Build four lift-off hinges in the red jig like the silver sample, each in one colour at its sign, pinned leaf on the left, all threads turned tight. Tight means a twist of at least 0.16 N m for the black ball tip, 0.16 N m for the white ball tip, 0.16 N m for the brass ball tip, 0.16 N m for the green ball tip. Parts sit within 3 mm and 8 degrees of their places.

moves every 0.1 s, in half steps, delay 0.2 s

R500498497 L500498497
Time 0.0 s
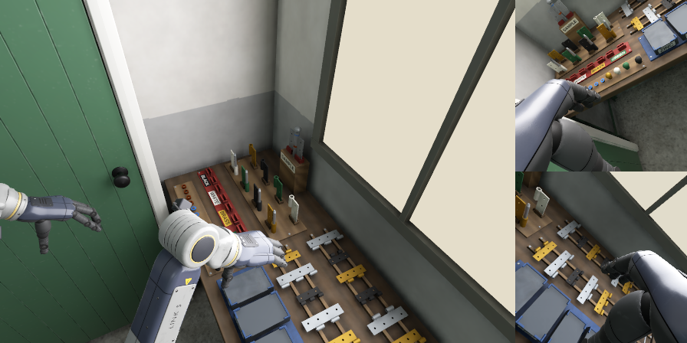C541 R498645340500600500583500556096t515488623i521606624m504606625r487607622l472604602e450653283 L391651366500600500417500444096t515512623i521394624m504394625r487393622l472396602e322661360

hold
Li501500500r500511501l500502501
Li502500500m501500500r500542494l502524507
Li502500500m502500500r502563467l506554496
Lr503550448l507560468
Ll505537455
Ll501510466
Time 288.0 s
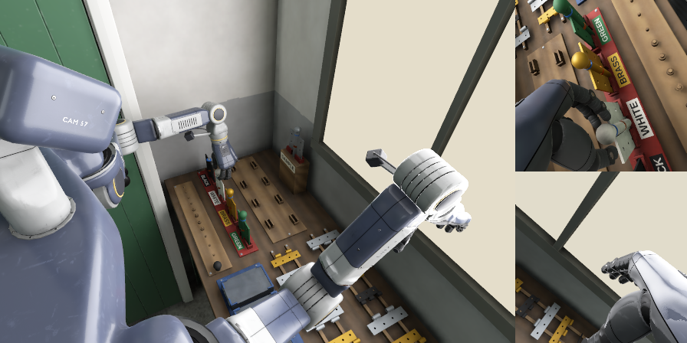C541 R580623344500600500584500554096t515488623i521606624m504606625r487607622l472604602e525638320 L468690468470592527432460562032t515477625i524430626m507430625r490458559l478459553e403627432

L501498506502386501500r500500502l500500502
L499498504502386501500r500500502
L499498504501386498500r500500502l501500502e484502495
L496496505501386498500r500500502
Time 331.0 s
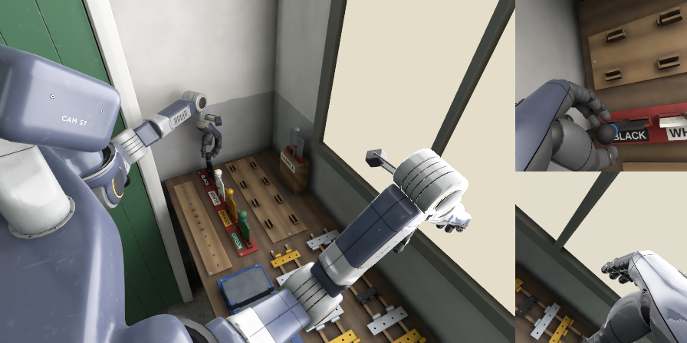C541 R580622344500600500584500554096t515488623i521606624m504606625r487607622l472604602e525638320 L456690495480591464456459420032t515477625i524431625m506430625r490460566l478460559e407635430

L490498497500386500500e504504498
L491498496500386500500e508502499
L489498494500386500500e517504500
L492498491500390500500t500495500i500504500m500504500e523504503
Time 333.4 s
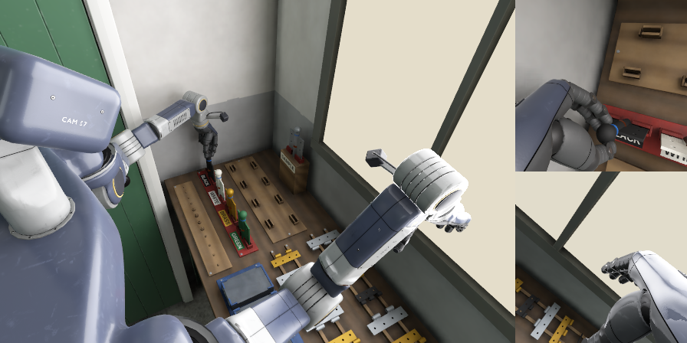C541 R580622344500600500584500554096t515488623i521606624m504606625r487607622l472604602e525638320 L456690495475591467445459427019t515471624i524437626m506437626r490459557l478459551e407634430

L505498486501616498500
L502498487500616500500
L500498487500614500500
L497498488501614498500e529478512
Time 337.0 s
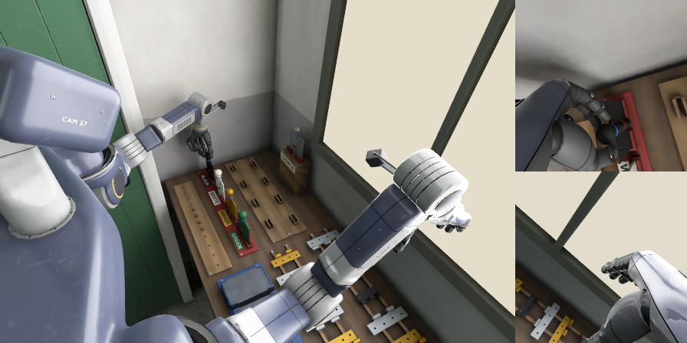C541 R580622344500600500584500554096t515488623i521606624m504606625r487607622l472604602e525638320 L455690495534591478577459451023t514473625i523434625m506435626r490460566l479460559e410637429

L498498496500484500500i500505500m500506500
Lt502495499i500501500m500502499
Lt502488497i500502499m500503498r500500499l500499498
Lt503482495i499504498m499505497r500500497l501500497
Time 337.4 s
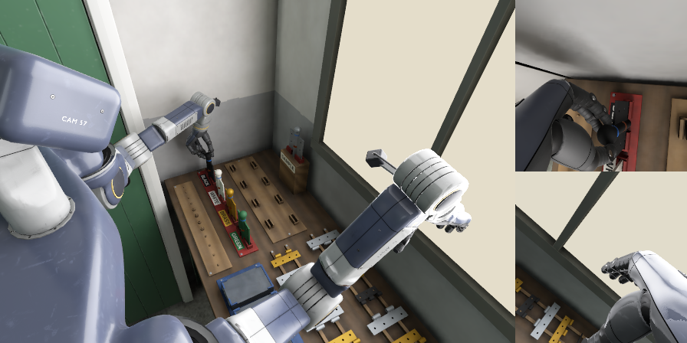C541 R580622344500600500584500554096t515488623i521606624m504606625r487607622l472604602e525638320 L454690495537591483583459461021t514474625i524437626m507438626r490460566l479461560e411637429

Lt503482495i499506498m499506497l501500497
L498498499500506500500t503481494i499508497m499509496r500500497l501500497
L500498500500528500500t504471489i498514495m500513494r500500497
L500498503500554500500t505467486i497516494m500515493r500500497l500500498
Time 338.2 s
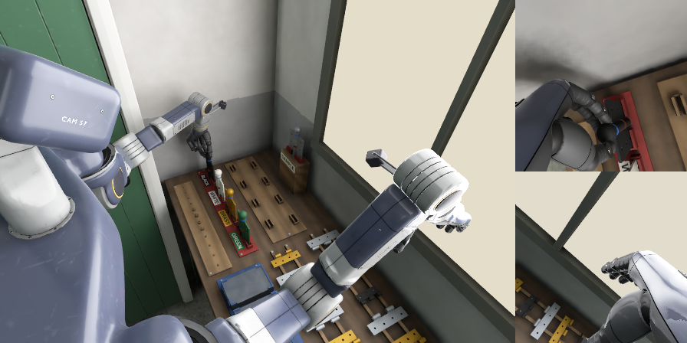C541 R580622344500600500584500554096t515488623i521606624m504606625r487607622l472604602e525638320 L455690495521591465547459422018t515470624i524437625m507438625r490460559l479461554e408636429

L510498497501610498500
L509498494501610498500r499499499l500499499e501490506
L508498493500612500500e507486508
L507498490500612500500e514488508
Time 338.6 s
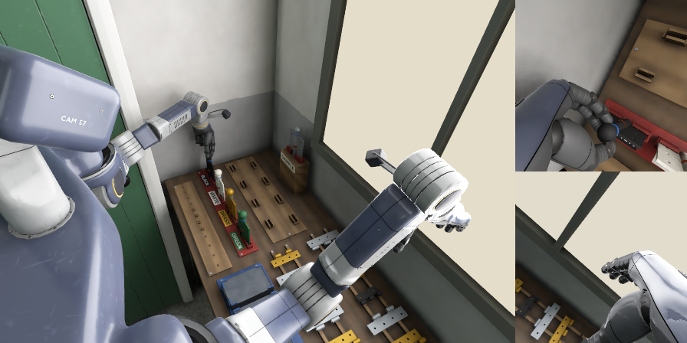C541 R580622344500600500584500554096t515488623i521606624m504606625r487607622l472604602e525638320 L456690495485591462466459415017t515470624i525437625m507438625r490459557l478459552e407635430

L507498490501610498500i496517494r500499499l500499499e520490507
L506498489501610498500e525488507
L502498487501612498500e528486509
L501498486501612498500
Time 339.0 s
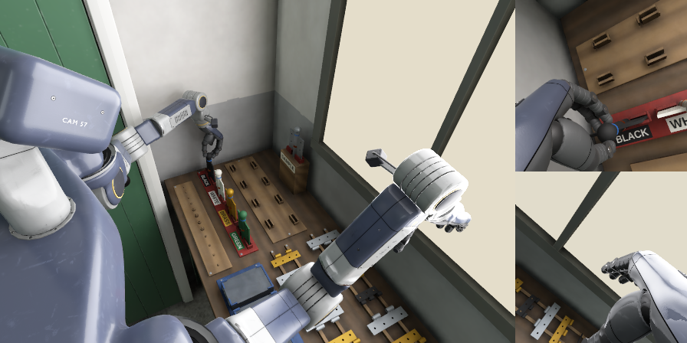C541 R580622344500600500584500554096t515488623i521606624m504606625r487607622l472604602e525638320 L456690495462591486415459468017t515470624i525437625m507438625r490458556l478458551e410632431

L497498488500610500500
L497498488500610500500
L496498489500612500500
L493498490500608500500
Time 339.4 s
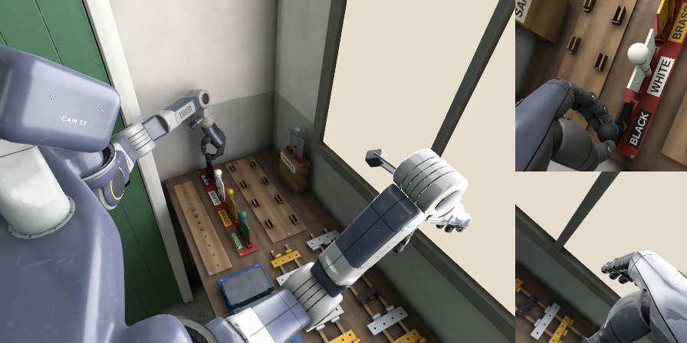C541 R580622344500600500584500554096t515488623i521606624m504606625r487607622l472604602e525638320 L456690494462591515415459533017t515470624i525437625m507438625r490458556l478458551e416629433

L493498490498592499500
L493498492498574499500e515484504
L493498492500560500500
L492498494500550500500t498467486i497518493m499513494r500499500
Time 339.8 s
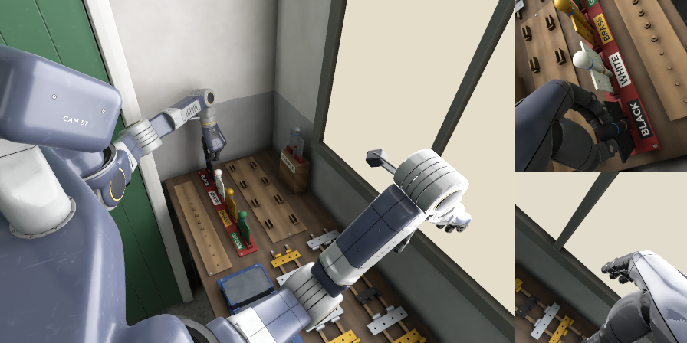C541 R580623344500600500584500554096t515488623i521606624m504606625r487607622l472604602e525638320 L456690494480591535455460580017t519470624i524436625m507440625r490458556l478458551e419627434

L494498495500542500500
L495498496500538500500t494467486m499511494
L495500496500534500500
L495500496500530500500t491468486
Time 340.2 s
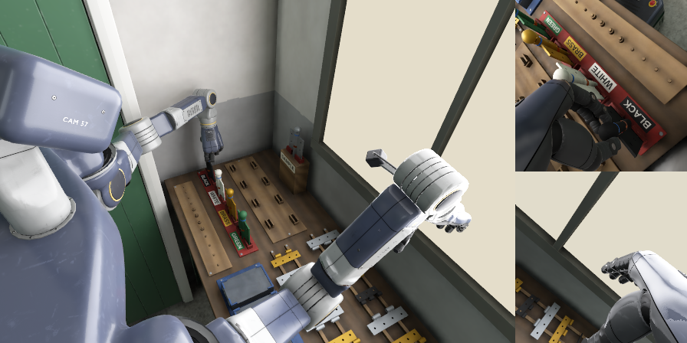C541 R580622344500600500584500554096t515488623i521606624m504606625r487607622l472604602e525638320 L456690494494591540486459590016t522469624i524435626m506441625r490457556l478458551e419626434

L495500496500526500500
L495500496500520500500t489469486i497520492
L497500498500512500500
hold
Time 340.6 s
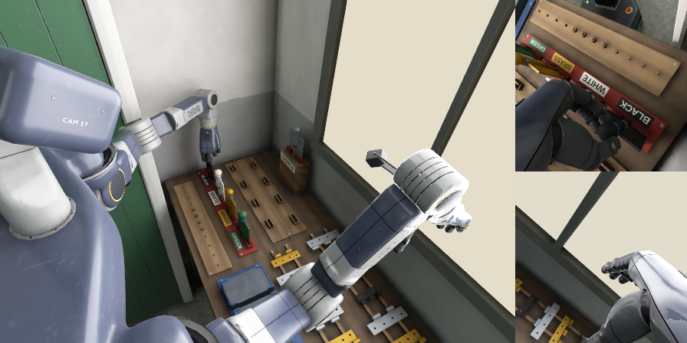C541 R580622344500600500584500554096t515488623i521606624m504606625r487607622l472604602e525638320 L455690494501591541501459591016t522469624i523435625m506441625r490457556l478458551e419627434

Lt487469486
hold
Lt497478492i499516495m500508496
Lt505494499i499505499m500502499
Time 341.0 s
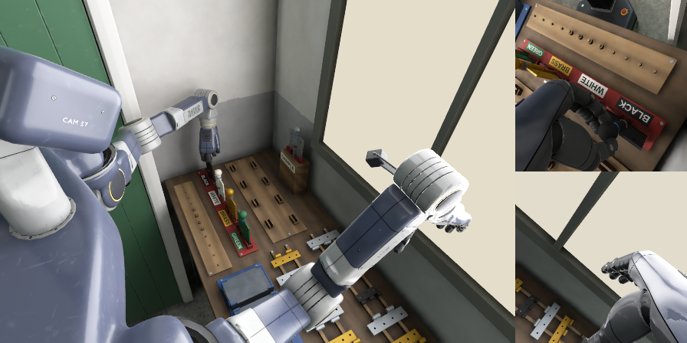C541 R580622344500600500584500554096t515488623i521606624m504606625r487607622l472604602e525638320 L456690494501591541502459591014t511467623i523435625m506441624r490457556l478458551e419626434

Lt509514505i500490503m500495503
L497496498t506516505i501486503m500495502
Lt506515503i501490501m500494501
Lt506512502i500494500m500493501
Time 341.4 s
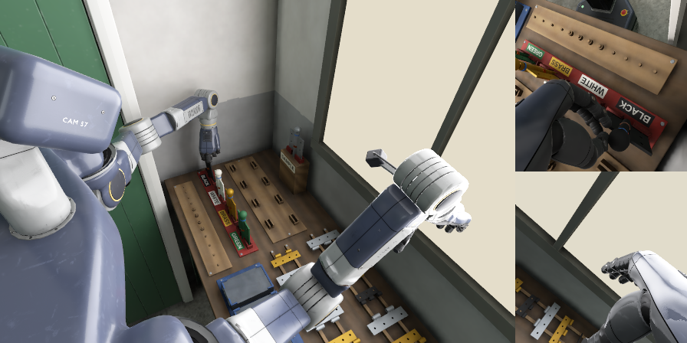C541 R580622344500600500584500554096t515488623i521606624m504606625r487607622l472604602e525638320 L456690494501591540503460591009t513462622i523435625m506442624r490457556l478458551e419626434

Lt504515502m500487501r500502503l500502504
Lt504516503i500499500m500485502r500502506l500501503
Lt503517503m500484502r500501504l501502505
Lt503510501m500488502r500500502
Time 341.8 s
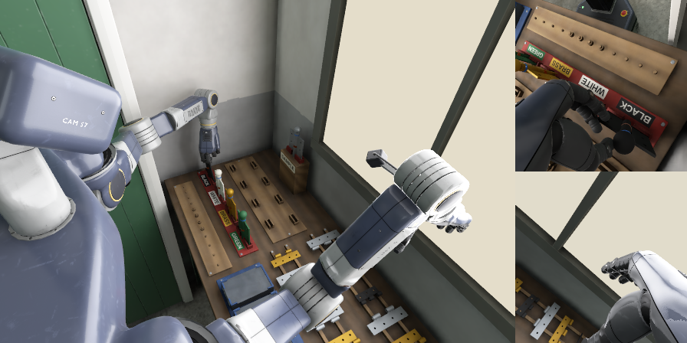C541 R581622344500600500584500554096t515488623i521606624m504606625r487607622l472604602e525638320 L456690494502591541503459591031t515477624i523430625m506434624r490459560l478460554e419626434

L495502496500494500500m501489502r500500502l500500502
L498502496500472500500t499497500m501492502l500500502
L501502496500446500500t498494500r500500502
L504500495502418501500t498494500m501495502r500500502l500500502
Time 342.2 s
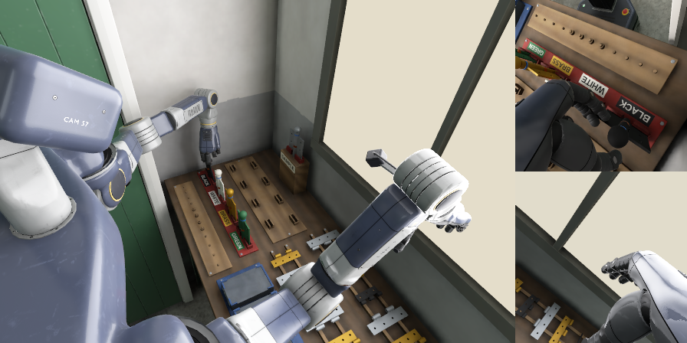C541 R580622344500600500584500554096t515488623i521606624m504606625r487607622l472604602e525638320 L456690494496592540490460591040t517482625i523430625m506425625r490459563l478460557e420626434

L506498499502402501500m501501501r500500502e500502500
L506498499500412500500m500506500r500500502l501500502
L506496499500432500500t500495500i500504500m500506499r500501502
L502498497500460500500t500494500i500505500m500507499
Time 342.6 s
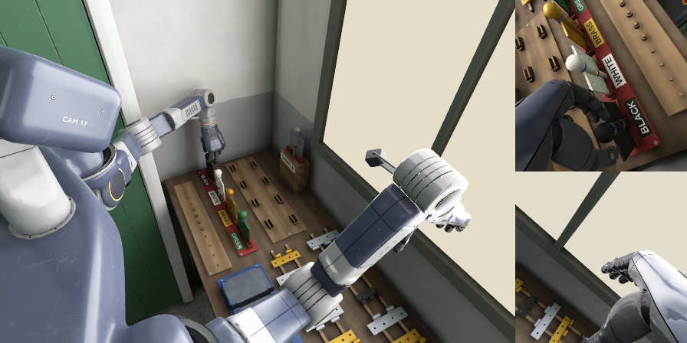C541 R580622344500600500584500554096t515488623i521606624m504606625r487607622l472604602e525638320 L456691494472591529437459567034t515477625i523430625m507426626r490459565l479461559e419627434

Lt500494500i500505500m500507499
Lt500495500i500505500
Lt500500499i500503500m500505500
Li500500499m500505500
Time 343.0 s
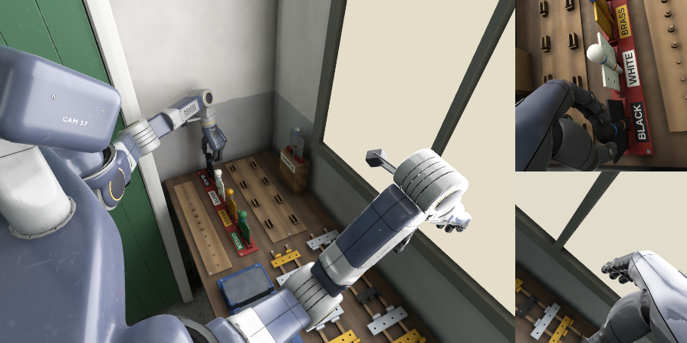C541 R580622344500600500584500554096t515488623i521606624m504606625r487607622l472604602e525638320 L456691494469591526430459559023t515472625i524435626m507434625r490460566l479461560e418628433

Lm500502500
Lt501485497i499507498m500504498r500500499l500500499
Lt502475493i499513497m499509496r500500497l500500497
Lt502478493i499511497
Lt502476491i498513496m499510495r500500497l501500497
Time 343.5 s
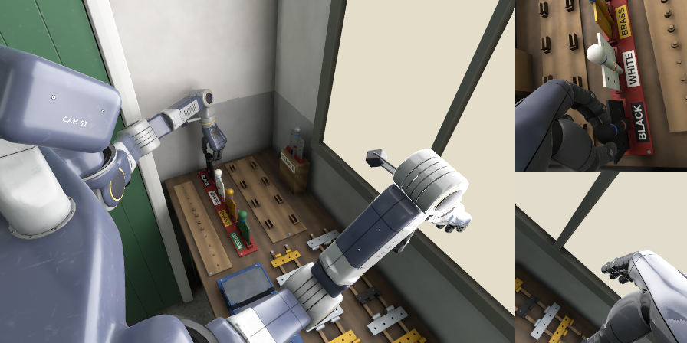C541 R580622344500600500584500554096t515488623i521606624m504606625r487607622l472604602e525638320 L456691494469591526430459559019t515470624i524436625m506435625r490460565l479461558e418628433

Lr500500497
Lt502477492r500500497l501500498
Lr500500497l500500498
hold
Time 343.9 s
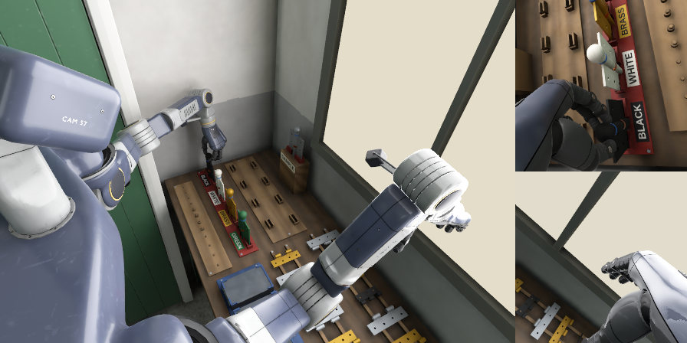C541 R580622344500600500584500554096t515488623i521606624m504606625r487607622l472604602e525638320 L456691494469591526430459559018t515469624i524436625m506436625r490460561l479460555e418628433

Lm500509496r500499497l500500498
hold
L501498496500504500500
L499498494501524498500r499499499l500499499
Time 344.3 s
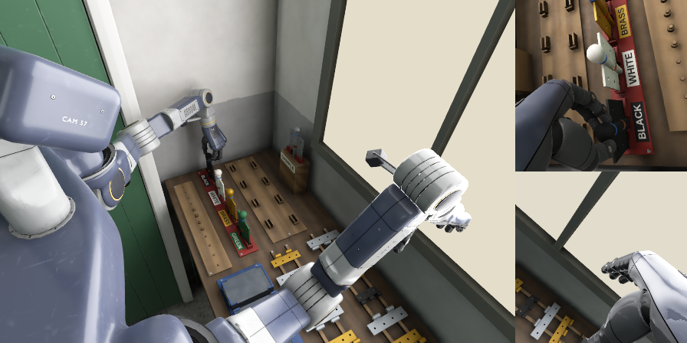C541 R580622344500600500584500554096t515488623i521606624m504606625r487607622l472604602e525638320 L456691494469591526430459559018t515469624i524436625m505436625r491459558l479460553e418628433

L498498493501546498500
L496498492500550500500t501475491i498514495m500510496r499499499l500499499
L495498494500546500500t499472489i498516495m500510496r500499499l500499499
L496498495500540500500t498469487i497518494m500511495
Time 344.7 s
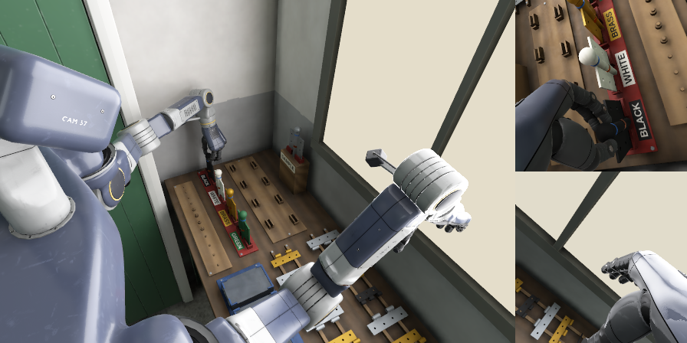C541 R580622344500600500584500554096t515488623i521606624m504606625r487607622l472604602e525638320 L456691494476591533445459573018t518470624i524436625m505437624r490459557l479459552e419628434

L496498495500534500500t497468486i497519493m500511495r500498499l500499499
L495498494500530500500
L495498494500528500500t495469487m501511495
L496498495499522502500e509490502
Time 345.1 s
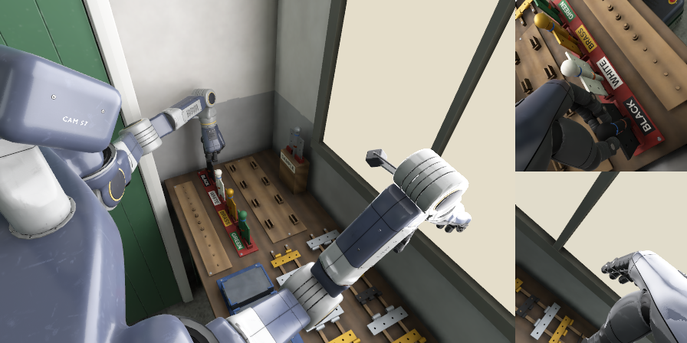C541 R580622344500600500584500554096t515488623i521606624m504606625r487607622l472604602e525638320 L456690494486591538467459585016t521468624i524436625m505438624r490457556l478458551e419628434

L496498495499518502500t493470487
L498498496500512500500
Lt491470486
hold
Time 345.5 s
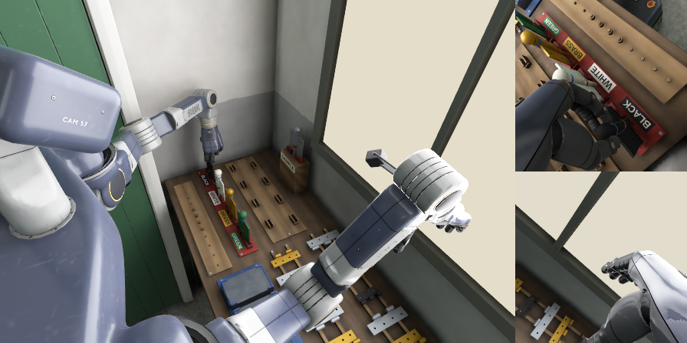C541 R580622344500600500584500554096t515488623i521606624m504606625r487607622l472604602e525638320 L456690494492591540481459589016t522468624i524437625m505438624r490457556l478458551e419627434

Lt490470487
L498500496t496478492i497514495m500509496
Lt497492498i499505499m500503499
Lt500501500i500499500m500499500
Lt500502500i500498500m500498500
Lt499503500i500497500m500497500
Lt499503500i500496500m500496500
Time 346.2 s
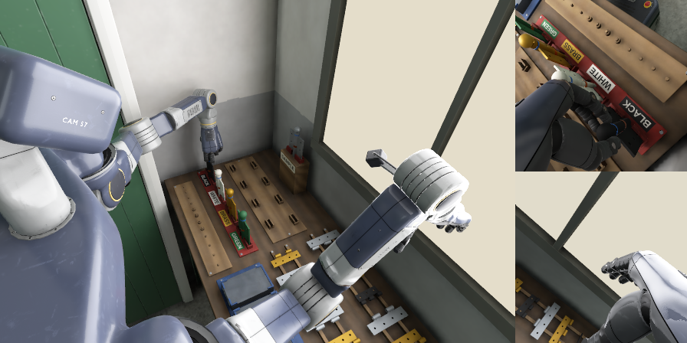C541 R580622344500600500584500554096t515488623i521606624m504606625r487607622l472604602e525638320 L456690494492591540481459589020t523470624i524435625m505436625r490457556l478458551e419627434

Lt496506500i500496500m501494500r500502504l500502504
Lt495504500m501496500r500501503l500501503
Lt495503500r500502506l501502506
Lr500501504l501500503
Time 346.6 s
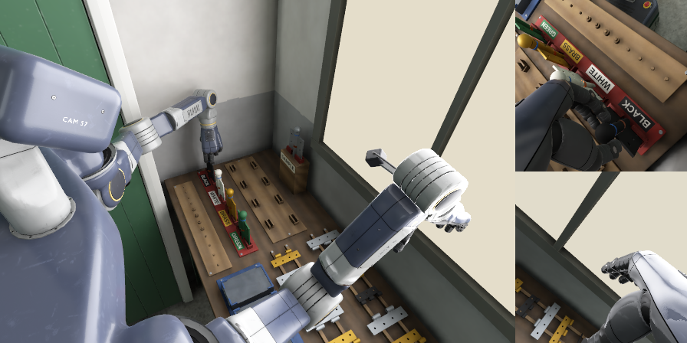C541 R580622344500600500584500554096t515488623i521606624m504606625r487607622l472604602e525638320 L455691494492591540482459590029t520475624i524431625m505431625r490458558l478459553e419627434

Lt498500500r500500504l500500503
Lr500500502l500500502
Lt499500500r500500502
Lr500500502
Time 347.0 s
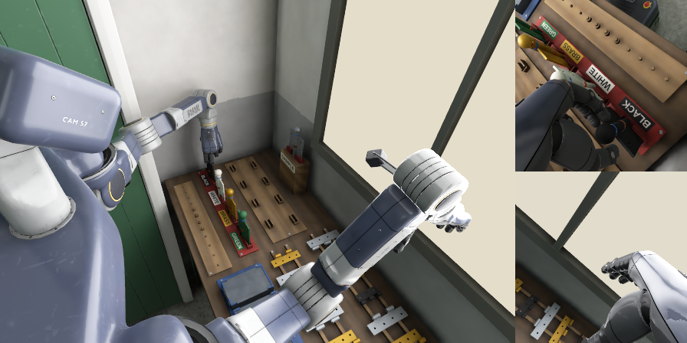C541 R580622344500600500584500554096t515488623i521606624m504606625r487607622l472604602e525638320 L456691494492591540482459590031t516476624i524430625m506430625r490459564l478460558e419627434

Lr500500502l501500501
L498494496r500501501
L498486496r500501501l500501501
L498472496l500501501
L501452496
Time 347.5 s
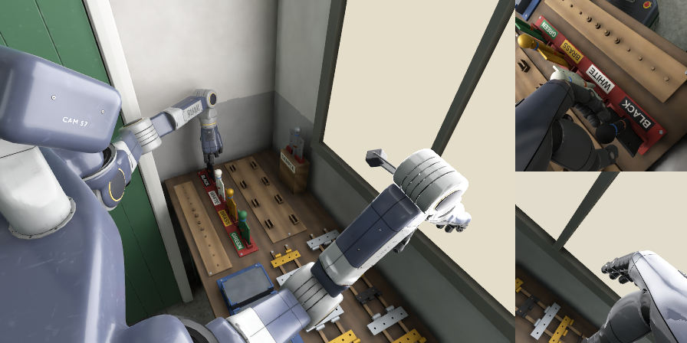C541 R580622344500600500584500554096t515488623i521606624m504606625r487607622l472604602e525638320 L455690494492591540482460590031t515476624i524430625m506430625r490459566l479460559e419626434

L499434492t500505500i500496500m500496501
L496426482t500513500i500487500m500487501
L493426470t500519500i500482500m500482500e468482503
L491436456e458490499
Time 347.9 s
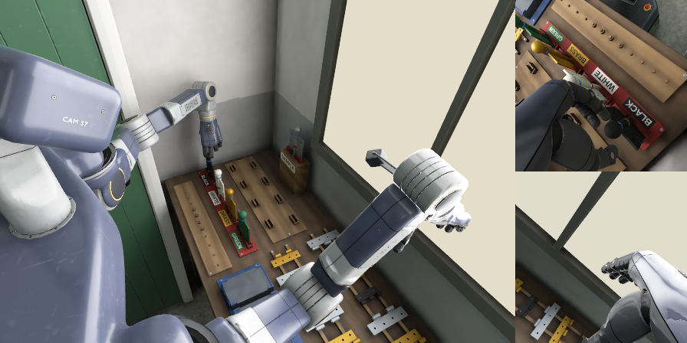C541 R580622344500600500584500554096t515488623i521606624m504606625r487607622l472604602e525638320 L455677492492591540482459589042t515481624i524425626m506425626r490460566l479461560e415623435

L488446446e456500495
L491462456e468498496
L495478471e481492498
L498490486
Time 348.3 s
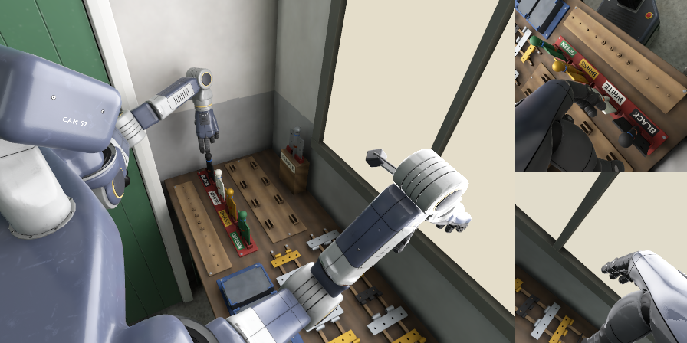C541 R580622344500600500584500554096t515488623i521606624m504606625r487607622l472604602e525638320 L454666484492591540482459589069t515495624i524411626m506411625r490460566l479461560e405622434

L499496494
hold
hold
hold
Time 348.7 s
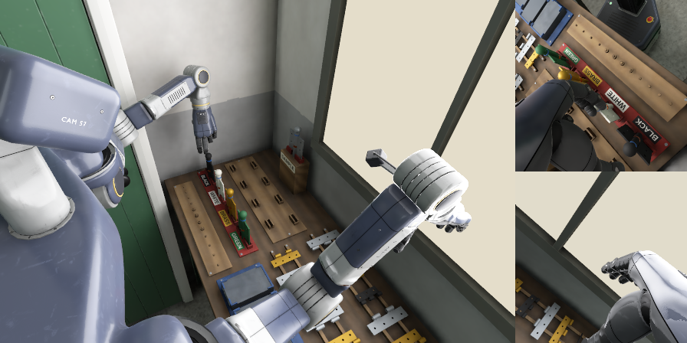C541 R580622344500600500584500554096t515488623i521606624m504606625r487607622l472604602e525638320 L453664482492591540482459590070t515496624i524411626m506411625r490460566l479461560e404621434

hold
hold
hold
hold
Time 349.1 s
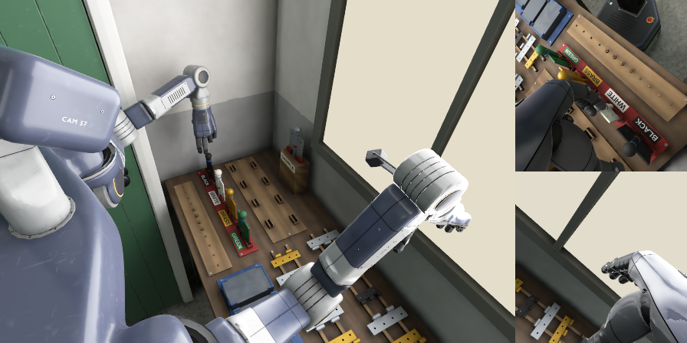C541 R580622344500600500584500554096t515488623i521606624m504606625r487607622l472604602e525638320 L453664482492591540482459590070t515496624i524411626m506411625r490460566l479461560e404621434

hold
hold
hold
hold
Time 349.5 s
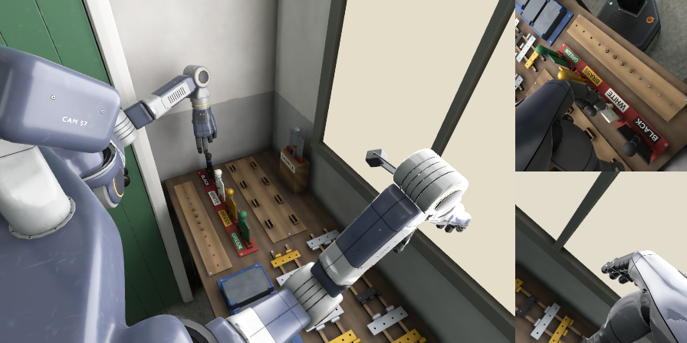C541 R580622344500600500584500554096t515488623i521606624m504606625r487607622l472604602e525638320 L453664482492591540482459590070t515496624i524411626m506411625r490460566l479461560e404621434

done
